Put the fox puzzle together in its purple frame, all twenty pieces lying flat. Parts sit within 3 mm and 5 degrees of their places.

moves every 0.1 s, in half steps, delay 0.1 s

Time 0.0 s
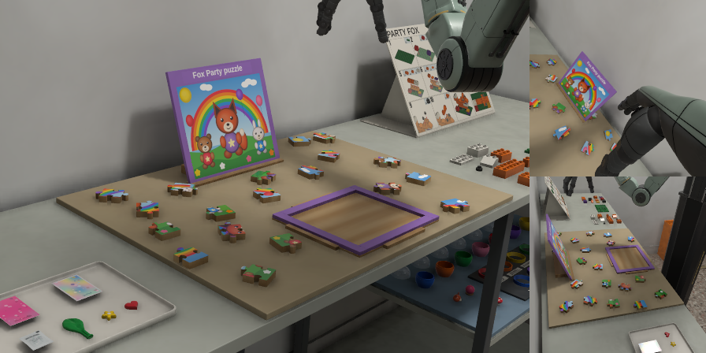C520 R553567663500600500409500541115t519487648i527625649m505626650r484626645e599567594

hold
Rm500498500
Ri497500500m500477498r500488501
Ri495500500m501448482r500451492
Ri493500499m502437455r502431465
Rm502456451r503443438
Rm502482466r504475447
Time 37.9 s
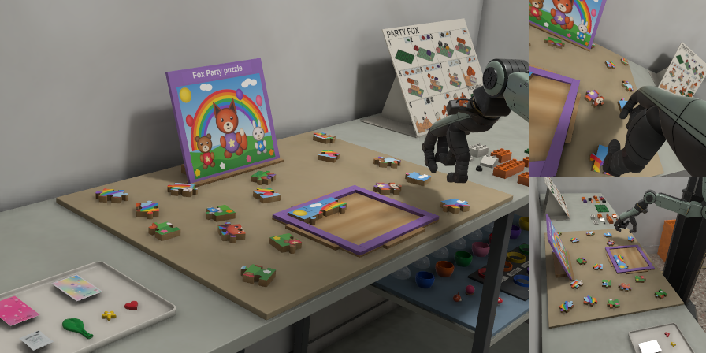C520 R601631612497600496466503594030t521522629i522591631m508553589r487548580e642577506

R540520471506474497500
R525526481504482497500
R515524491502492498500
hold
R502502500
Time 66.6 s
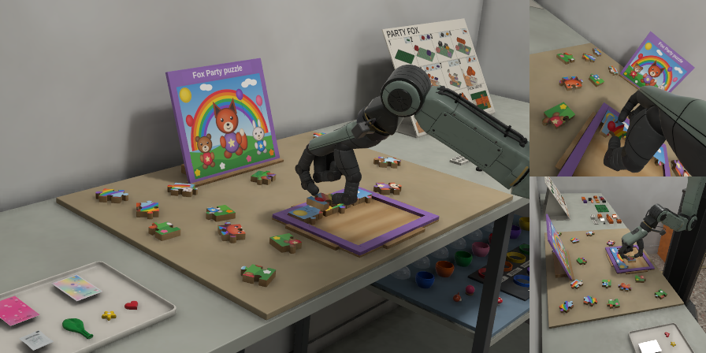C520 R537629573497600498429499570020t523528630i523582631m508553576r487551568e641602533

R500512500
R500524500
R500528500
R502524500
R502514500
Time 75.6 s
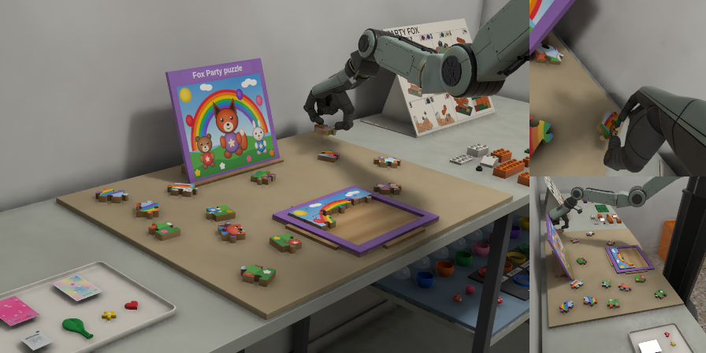C520 R550633705512598517421499562020t523528629i523582631m508553579r487549571e604573601

R498494419
R498496407498502500500
R497500393r500502499
R496502385498502498500
R495502381498504498500
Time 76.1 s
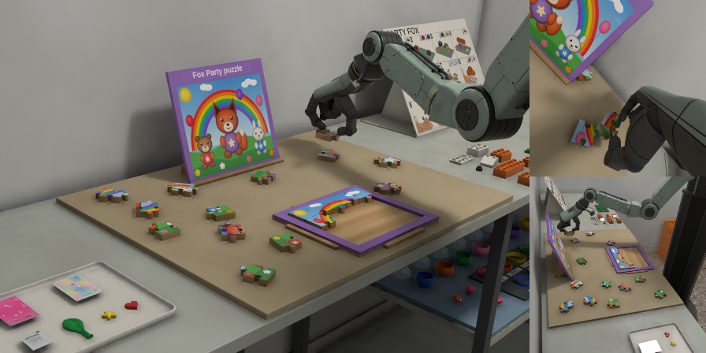C520 R549631681512598517423498563020t522529629i523582631m508554576r487551568e609589581

R497502381
R497502381498502500500
R497502379496502501500
R497502379496502499500
R497502381498502498500
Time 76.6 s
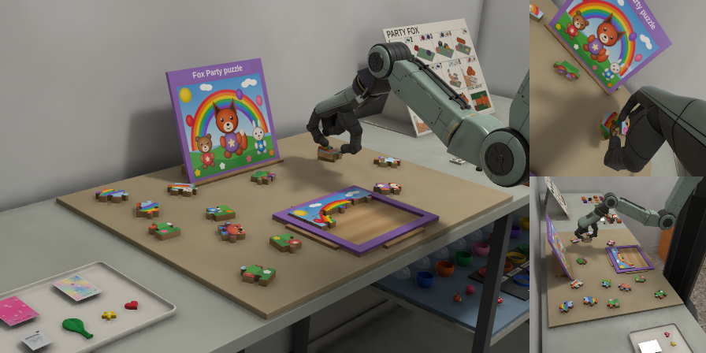C520 R548631648512598516424498565020t522529629i523582631m508554576r487552567e617599556

R497502381498504500500
R497502381
R497502379496502501500
R495502379
R495502381498502498500
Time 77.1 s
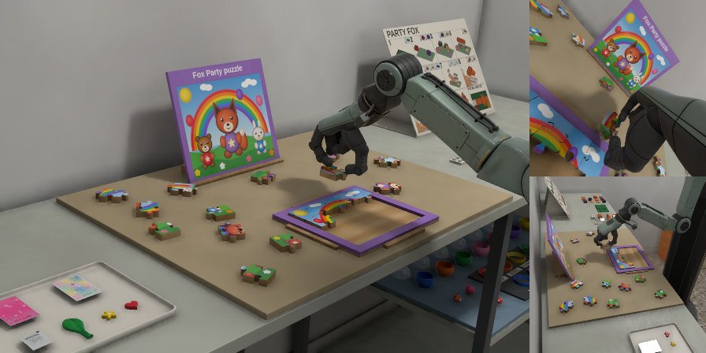C520 R547631615511598515426498567020t522529629i523582631m508554576r487552567e629603538

R498502385498502500500
R497502389496502501500
R497504391496502501500
R498508395
R498514409498502498500
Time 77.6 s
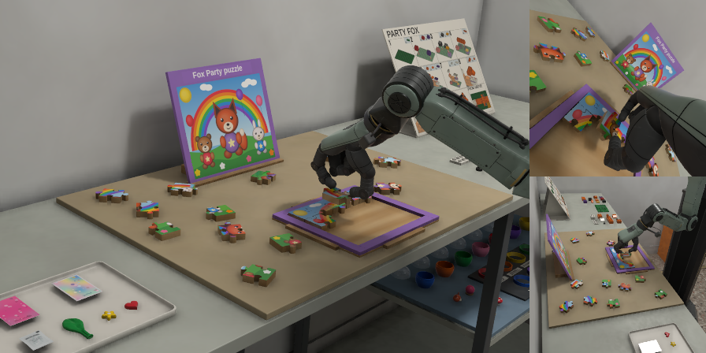C520 R547631583511598515428498569020t522529629i523582631m508554576r487552567e642602532

R496522434
R497526460
R499516482
hold
hold
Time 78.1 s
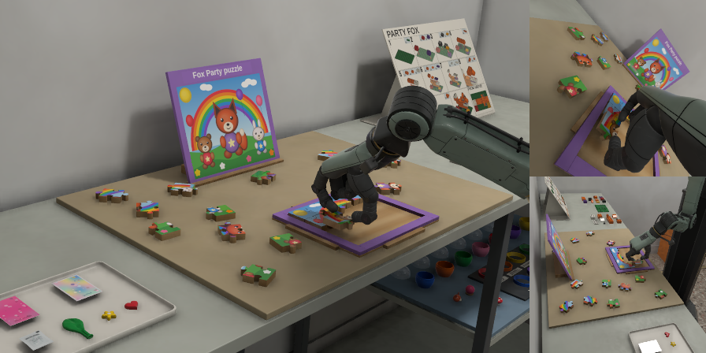C520 R546635568512598514429499570020t522529629i523582631m508554576r487552567e647602534

R500500500498500500500
hold
hold
R500502500500500502500
R500506500502500502500
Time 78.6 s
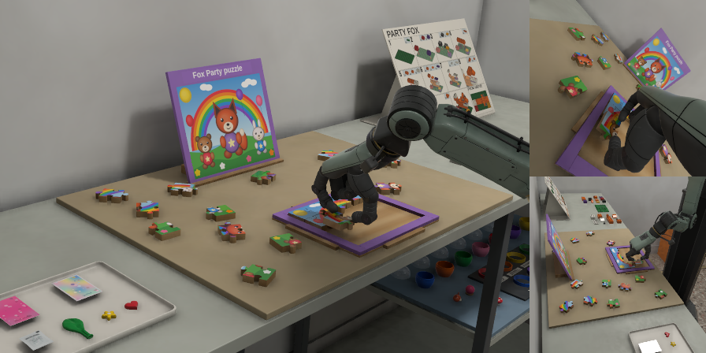C520 R546635568512598513429499570020t522529629i523582631m508554576r487552567e647602534

R500508500
R500508500
R500506500
R500504500
R500504500
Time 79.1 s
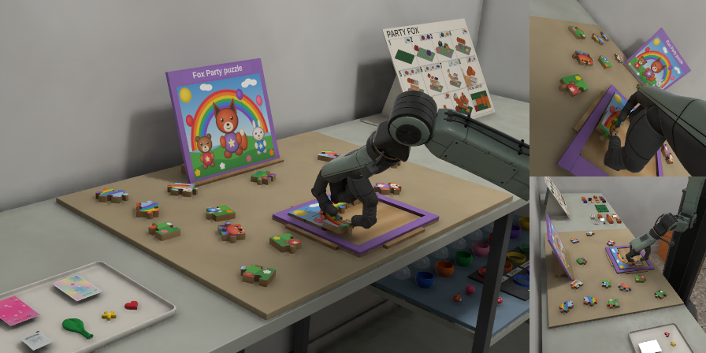C520 R546637568511598514429498570020t522529629i523582631m508554576r487552567e647602534

R500504500
hold
hold
hold
R500502500
R500504500500500502500
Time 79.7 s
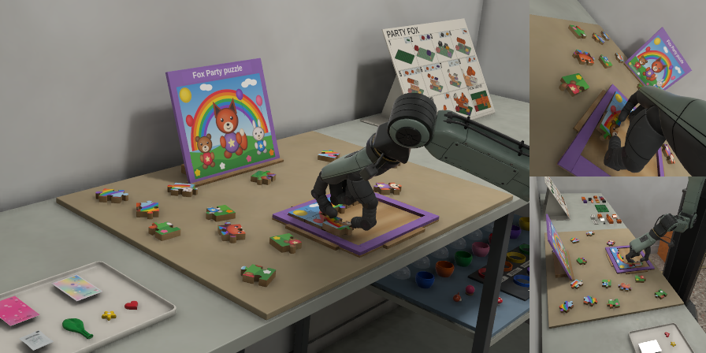C520 R546638568511598514429498570020t522529629i523582631m508554576r487552567e648602534

R500504500
R500504500
R500504500
hold
hold
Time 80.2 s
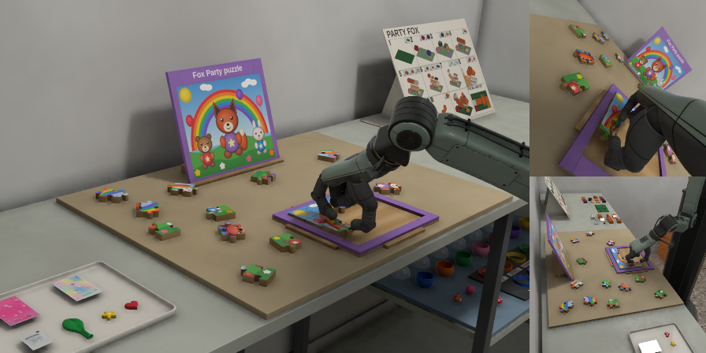C520 R546639568510598514429497570020t522529629i523582631m508554576r487552567e648601534

hold
Rt500506498i501494498
R500498500t501500500i500499500
R500496500t500499500i500501500
R498492498
R488482500498496500500t500498500i500502500
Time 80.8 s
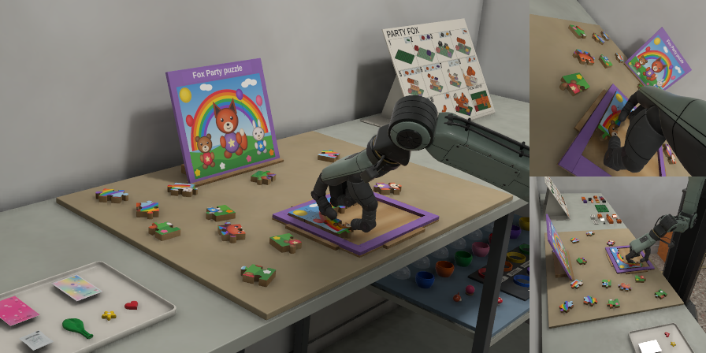C520 R546638568510598514429497570021t523528629i523583631m508554576r487552567e648601534

R472470503496492503500t499496500i499505500m500499506r500498505
R443468508495484505500t499494501i499507500m500498509r500496508
R413474511491474506500t499496500m500498509r500497508
R397484512489468506500m500500507r500499506
R391492513489468506500r500500504
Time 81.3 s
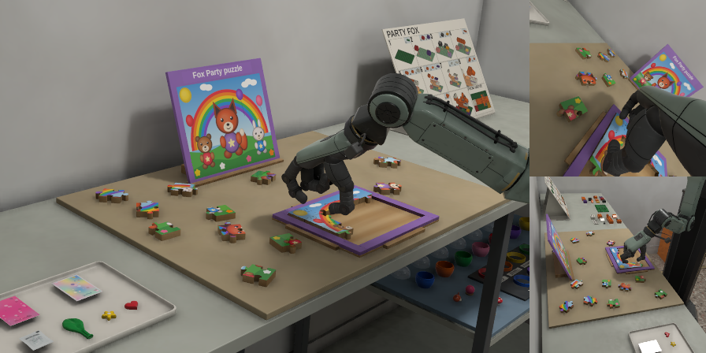C520 R530632569505599510418499558030t521522630i522590631m508551586r487548576e637603534

R389496513487468508500m500501503r500500503
R389496513487466508500
R389498515487466506500
R389500515487468506500
R393500515487470506500
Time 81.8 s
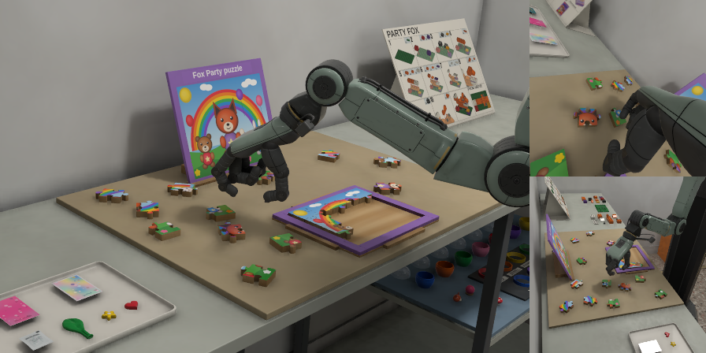C520 R499631573499600498404500529030t521522629i522591631m508552589r487548579e611600542

R397500512487470504500
R406500510489474504500
R417500511490476502500
R422502510490478502500
R434504507492482503500
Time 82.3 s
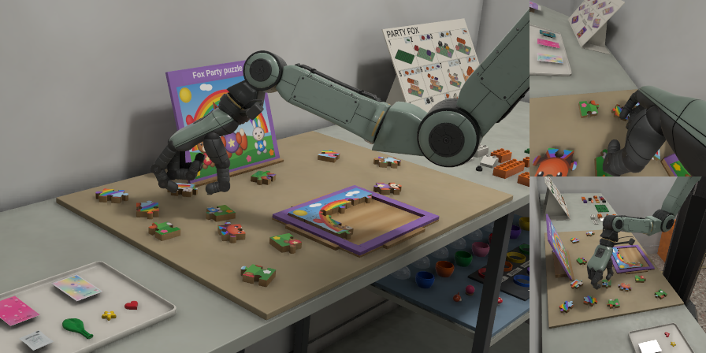C520 R473631576500599487400501503030t521522629i522591631m508552589r487548579e585589554

R446508505494486503500
R452508504494486501500
R452508504494486501500
R458514505494488501500
R466524504496492501500
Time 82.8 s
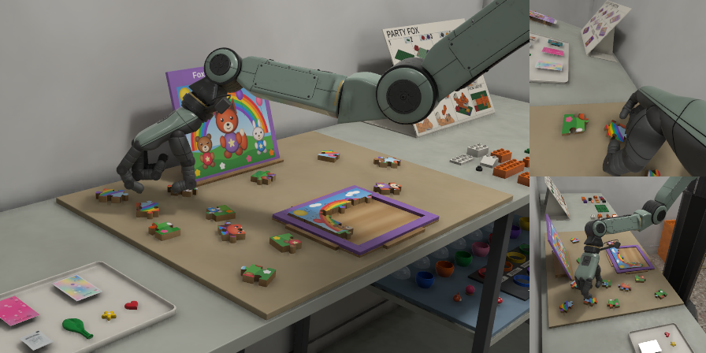C520 R459633577502598482401500489030t521522629i522591631m508552589r487548579e567574563

R478524502498496500500
R492512499
hold
hold
hold
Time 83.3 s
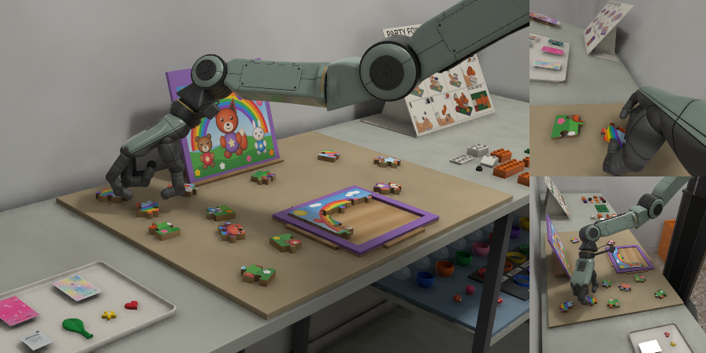C520 R454636578503598480401500485030t521522629i522591631m508552589r487548579e560565566

R500502500
R500502500
R501510494500498500500
R502520487
R502522489
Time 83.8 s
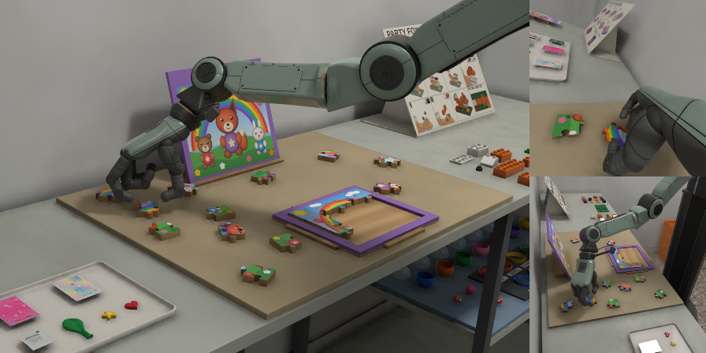C520 R455638577503598480401500484030t521522629i522591631m508552589r487548579e560565566

R501520494
R500512498
R500504500
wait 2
Rt501502499i500498499
Rt501505499i501495499
